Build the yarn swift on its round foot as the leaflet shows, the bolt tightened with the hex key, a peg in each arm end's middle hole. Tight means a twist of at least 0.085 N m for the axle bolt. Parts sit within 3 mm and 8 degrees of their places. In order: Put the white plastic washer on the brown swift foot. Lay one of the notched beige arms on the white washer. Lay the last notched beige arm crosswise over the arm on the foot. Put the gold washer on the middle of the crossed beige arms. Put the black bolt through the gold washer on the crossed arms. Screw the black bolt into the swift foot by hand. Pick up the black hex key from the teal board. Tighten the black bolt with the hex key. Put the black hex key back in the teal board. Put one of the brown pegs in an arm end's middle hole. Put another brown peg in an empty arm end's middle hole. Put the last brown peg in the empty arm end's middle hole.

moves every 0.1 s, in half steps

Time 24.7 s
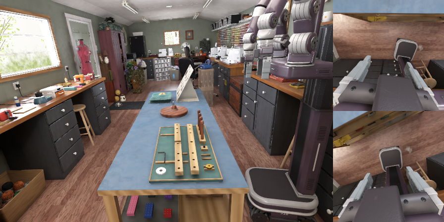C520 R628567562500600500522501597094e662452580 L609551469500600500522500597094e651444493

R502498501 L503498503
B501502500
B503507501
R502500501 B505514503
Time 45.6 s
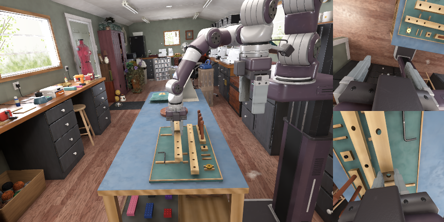C520 R505609455499600499400499502030e549502479 L556551372500600500505500600094e593444403

R511440611501502498500
R510450616
R512458617
R513466618
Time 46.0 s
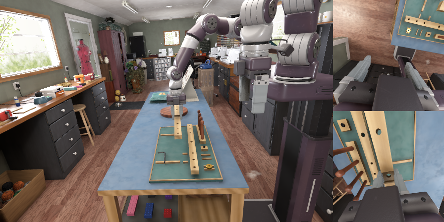C520 R506599478499600498400499503030e549488493 L556551372500600500505500600094e593444403

R512474622
R511484624501502498500
R513490625
R513494625
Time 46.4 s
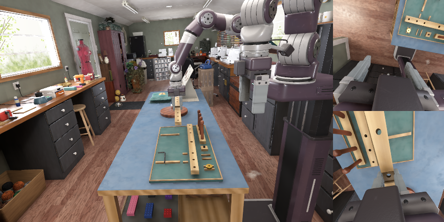C520 R508595503500600499400500503030e550482508 L556551372500600500505500600094e593444403

R513498625
R513502625
R513504625
R513506625
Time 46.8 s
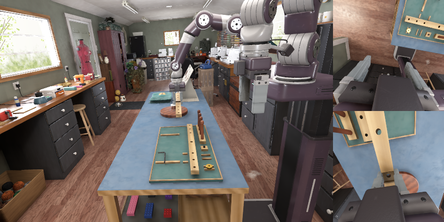C520 R510596529500600499400500503030e550482524 L556551372500600500505500600094e593444403

R511506624
R511508621503502500500
R511510618
R509508599
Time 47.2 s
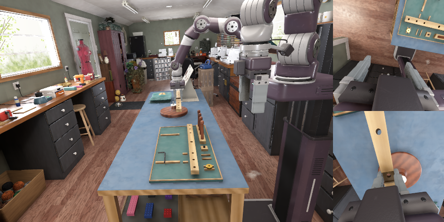C520 R512598554500600499400500504030e552486539 L556551372500600500505500600094e593444403

R508506575
R506502539
R504498514
hold
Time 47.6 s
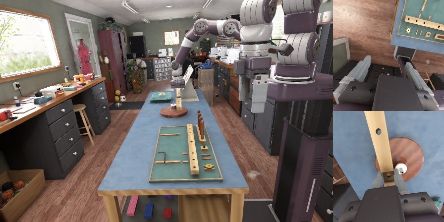C520 R513599564500600500400500504030e553489545 L556551373500600500505500600094e593444403

hold
hold
hold
R485500508499500502500
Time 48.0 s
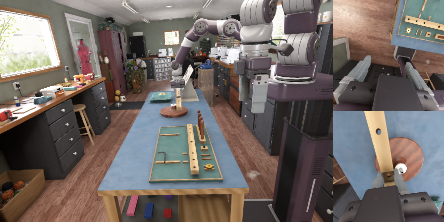C520 R512599564500600500400500504030e553489545 L556551372500600500505500600094e593444403

R469502516496500502500
R458504519
R458506519497500503500
R471510512
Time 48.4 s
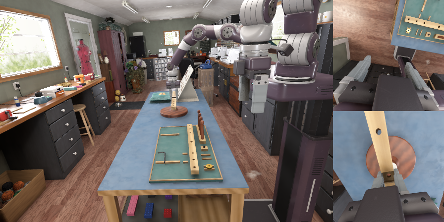C520 R504601568499600497400500504030e550496547 L556551373500600500505500600094e593444403

R488514505
R499510502
hold
hold
hold
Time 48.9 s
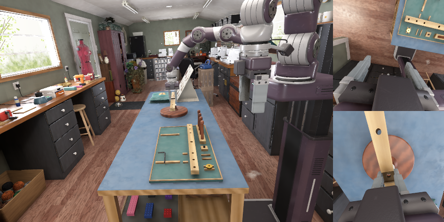C520 R503603568499600497400499504030e550499548 L556551372500600500505500600094e593444403

hold
hold
R503496497
hold
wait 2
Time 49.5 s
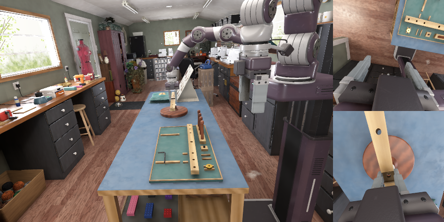C520 R503602568499600497400499504030e550498547 L556551372500600500505500600094e593444403

R503504500
R502510501
R500516500
R501518498
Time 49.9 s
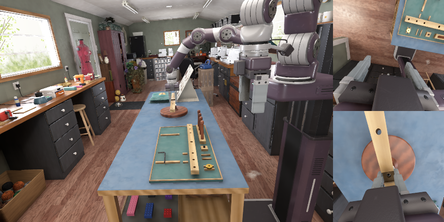C520 R503605568499600497400499504030e549501548 L556551372500600500505500600094e593444403

R503522500
R503522500
hold
R501502498
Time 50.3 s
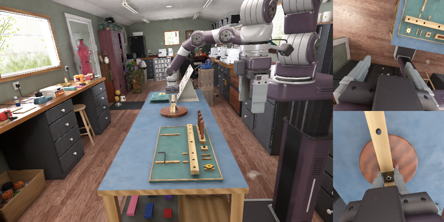C520 R503609568499600497400499504030e549504548 L556551372500600500505500600094e593444403

hold
hold
R503500500
R503500500500500500518
hold
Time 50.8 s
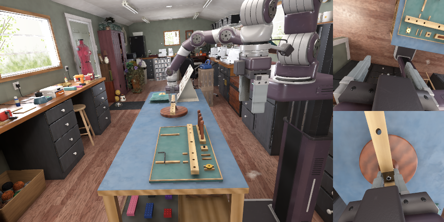C520 R503609568499600498400499504044e548504548 L556551372500600500505500600094e593444403

hold
hold
R503494500
R501472498
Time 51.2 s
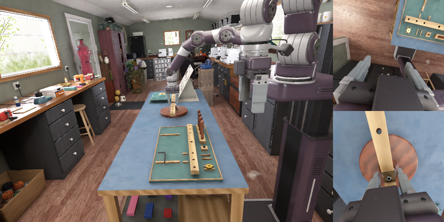C520 R503609568499600498400499504048e549504548 L556551373500600500505500600094e593444403

R501450493
R492446460
R486456418
R480468390
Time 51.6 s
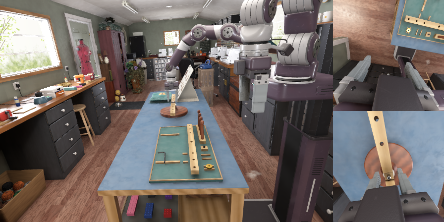C520 R501600560498600498400498504048e549495542 L556551373500600500505500600094e593444403

R479480378497502500500
R483488371
R487490372
R497492372
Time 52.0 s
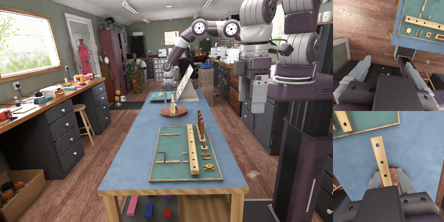C520 R497597534498600497400498505048e546490527 L556551372500600500505500600094e593444403

R503492372
R508494369
R513496370497500500500
R517500374
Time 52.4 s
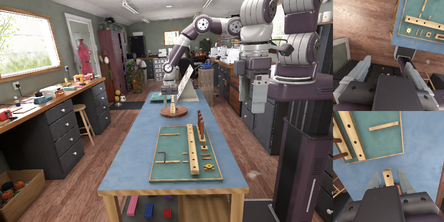C520 R499596507498600497400498505048e547488511 L556551372500600500505500600094e593444403

R520502373e502496426 Le498502499
R526508373
R530512374497502500500
R535518378496502499500
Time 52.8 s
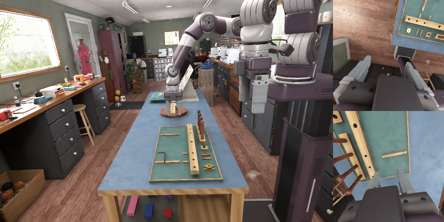C520 R503597481498600496400498506048e548488495 L556551372500600500505500600094e593444403

R539524382496500499500
R544532385
R548536386
R550538390496500499500
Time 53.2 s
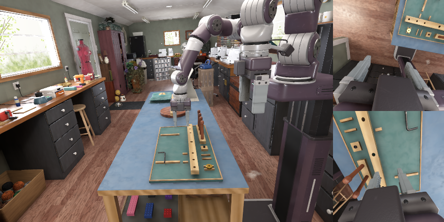C520 R512603457499600495400499506048e552493480 L556551372500600500505500600094e593444403

R548536396
R538528420
R529522443
R516512472
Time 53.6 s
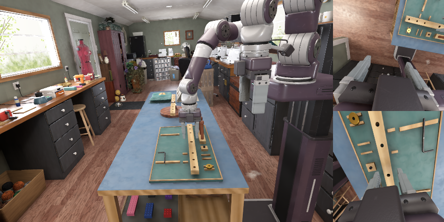C520 R520610439499600494400500506048e556499469 L556551372500600500505500600094e593444403

hold
R503498500
hold
R503500500
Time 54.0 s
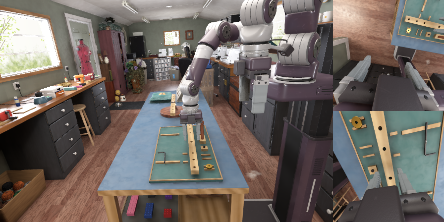C520 R520610438499600493400500506048e556500469 L556551372500600500505500600094e593444403

R503514503497502500500
R503530503496502499500
R502542504496500499500
R503546503
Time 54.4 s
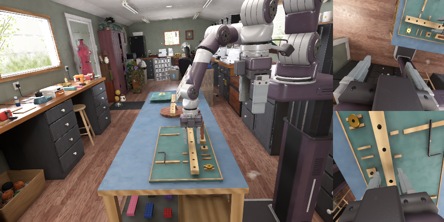C520 R520616438500600491400501507048e555505469 L556551372500600500505500600094e593444403

R503538503
R502524501
R502512501
hold
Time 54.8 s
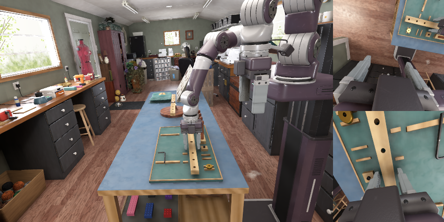C520 R521622438500600491400501506048e554510468 L556551372500600500505500600094e593444403

hold
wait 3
R502498504
hold
hold
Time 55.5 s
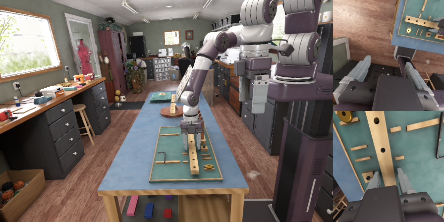C520 R521622438500600491400500506048e554510468 L556551372500600500505500600094e593444403

hold
R502498501500500500460
R502498501500500500460
R502498501499500502463
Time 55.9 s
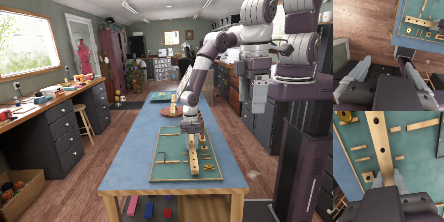C520 R520622438500600491400500506029e554510468 L556551372500600500505500600094e593444403

hold
hold
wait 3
R501472506
R497446513500504500500
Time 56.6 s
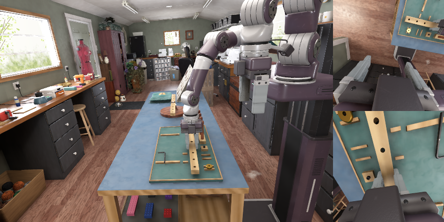C520 R521621438499600490400500506029e555508469 L556551372500600500505500600094e593444403

R482430537501516498500
R468430567501528498500
R457436586501536498500
R452446595501540498500
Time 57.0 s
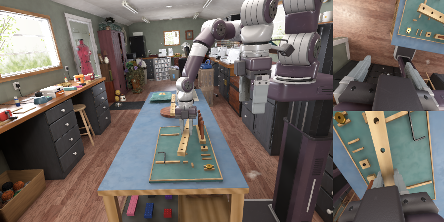C520 R514607450498600491403501524029e553496477 L556551372500600500505500600094e593444403

R451452600503542500500
R454454602503542500500
R458462606503542500500
R461468608503542500500
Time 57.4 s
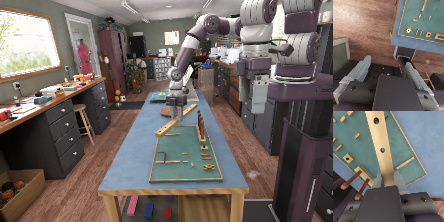C520 R504599470497600492414501552029e549489490 L556551372500600500505500600094e593444403

R465474614503542500500
R469480615502542501500
R474488619502542501500
R478494620503542500500
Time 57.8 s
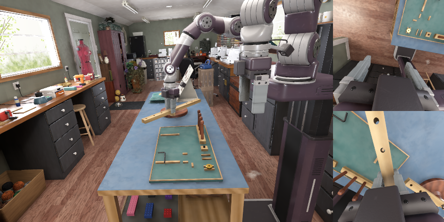C520 R497595494494600494434501575029e547487504 L556551372500600500505500600094e593444403

R482498621501542498500
R486498619503540500500
R492500621503540500500
R498504621503542500500
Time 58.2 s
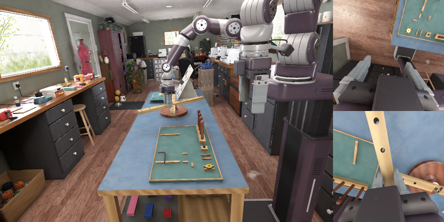C520 R494595518494600496458501591029e546488518 L556551372500600500505500600094e593444403

R504506620502542501500
R509508620503542500500
R515508617503540500500
R517508613503540500500
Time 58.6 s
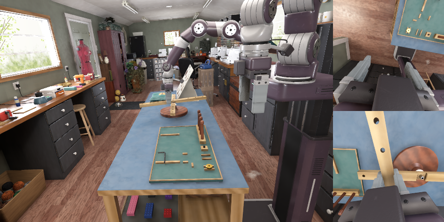C520 R495597542494600498487501599029e546491532 L556551372500600500505500600094e593444403

R517506595502532501500
R513504568500524500500
R508502538
R504498514
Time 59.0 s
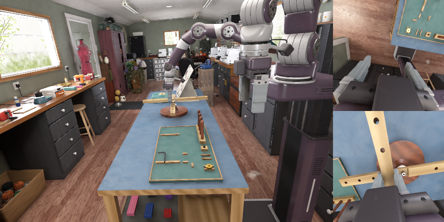C520 R497599558493600499505501600029e548494540 L556551373500600500505500600094e593444403

R503498500503500500500
hold
hold
hold
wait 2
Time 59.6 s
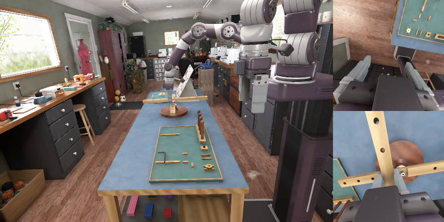C520 R497599558493600501505500600029e548494540 L556551373500600500505500600094e593444403

hold
hold
R499500517
R493504536
R490508546
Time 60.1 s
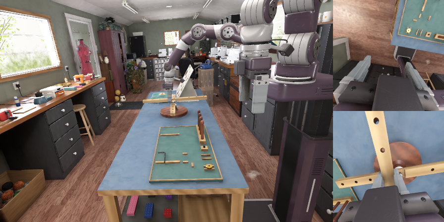C520 R496599561494600500505500600029e548496542 L556551372500600500505500600094e593444403

R490512546
R493516533
R499516517
R502508504
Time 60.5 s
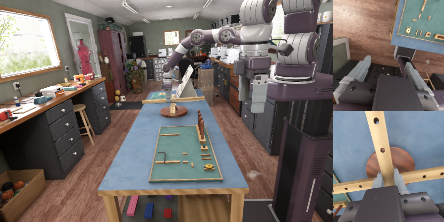C520 R494603568493600500505500600029e547502546 L556551373500600500505500600094e593444403

hold
R501496498
hold
hold
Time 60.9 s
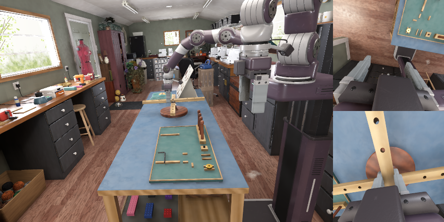C520 R494603568493600501505500600029e547503546 L556551372500600500505500600094e593444403

R500502500
R500508500
R503510500
R503510500
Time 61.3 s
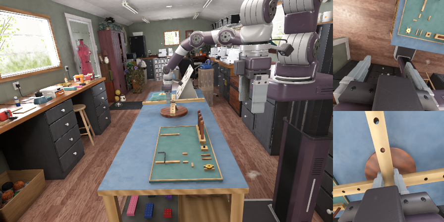C520 R494606568493600500505500600029e547504546 L556551373500600500505500600094e593444403

R503512500
R501512498
R500516500
R500512500
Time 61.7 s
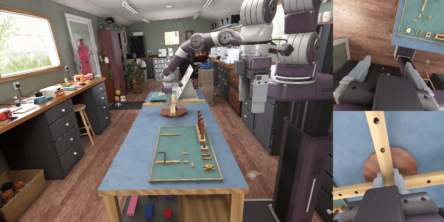C520 R494609568494600500505500600029e547507546 L556551373500600500505500600094e593444403

R500506500
hold
hold
hold
R501502498499500502517
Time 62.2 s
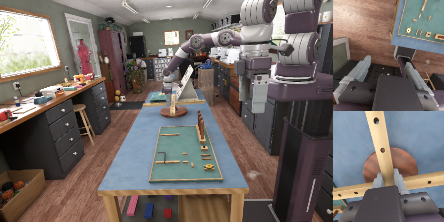C520 R494609568494600500505500600029e546508546 L556551372500600500505500600094e593444403

hold
hold
hold
R503482500
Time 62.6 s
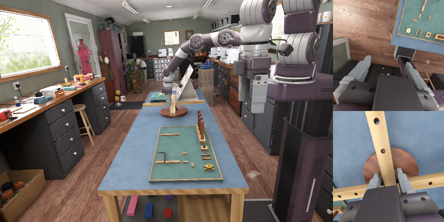C520 R494609568493600500505500600046e546508546 L556551372500600500505500600094e593444403

R503454500
R505436481502498501500
R514436446503492500500
R522454409503486500500
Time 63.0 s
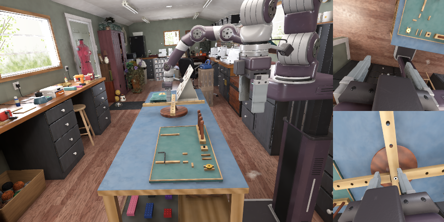C520 R495598561492600501501499600046e548497543 L556551373500600500505500600094e593444403

R528474380500484500500
R531490367500484500500
R533496364499482502500
R533498364499482502500
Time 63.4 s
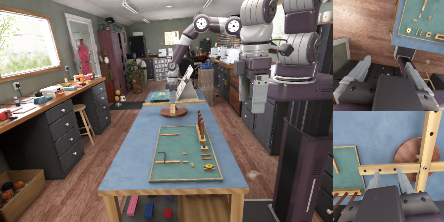C520 R501596534491600501489498599046e549486528 L556551372500600500505500600094e593444403

R532498365499484502500e500470422 Le500502500
R533498364499484502500
R533500364497484500500
R533500364497482500500
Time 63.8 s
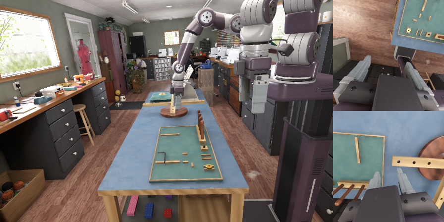C520 R508596506489599500478498598046e550480511 L556551372500600500505500600094e593444403

R533498364497482500500
R533498364497482503500
R532498362496484502500
R533500361496484502500
